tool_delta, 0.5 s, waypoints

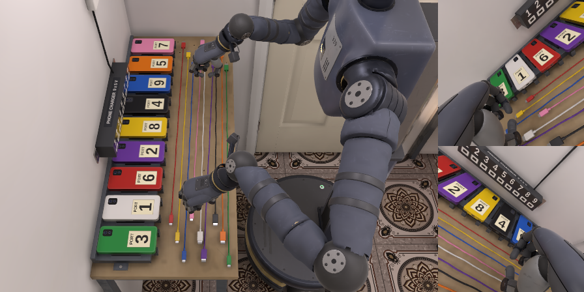R -40 1003 982, 0 100 0, -100 0 3, 4, tips 17 33 106, 18 60 108, 6 43 74, -10 40 66, -22 39 59. L -51 1011 529, 0 100 -4, 100 0 -3, 3, tips 18 -34 106, 18 -60 108, 6 -43 74, -10 -40 66, -21 -39 60. Base. Camera 1144, 0 82 58, 100 0 0

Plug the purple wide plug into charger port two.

R398493541500500500496t501506498i501493498m500500499r500500499l501500499 L429512568501490500497t500496498i500506497m500500499r500500499l500500499 B500500500
